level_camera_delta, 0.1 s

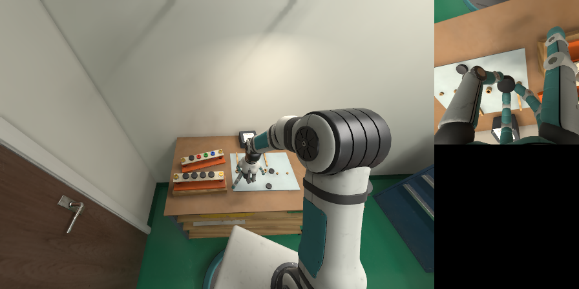R 160 756 424, 0 100 0, -42 0 91, 30, tips 0 -22 145, 99 -32 140, 13 18 145, -14 19 145, -91 -30 144. Base. Camera 1738, 0 76 65, 100 0 0

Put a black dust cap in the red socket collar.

R474467516500501500485t500512494i497501502m494490494r507491495l502501501
